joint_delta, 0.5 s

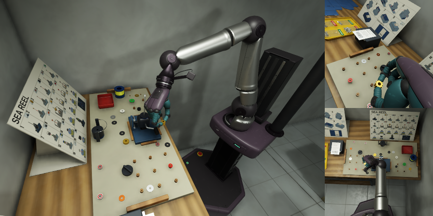R joints 74 17 54 97 27 53 -45, 501 -94 1030, -7 30 -95, 97 25 1, 3, tips 18 33 106, 18 58 108, 6 45 62, -10 43 56, -22 41 51. Torso joints 576. Base. Camera 809 232 1484, -52 -57 -64, -79 61 9

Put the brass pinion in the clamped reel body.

R570495434376473579598497t500503498i501495498m500500500r500500500l501500501
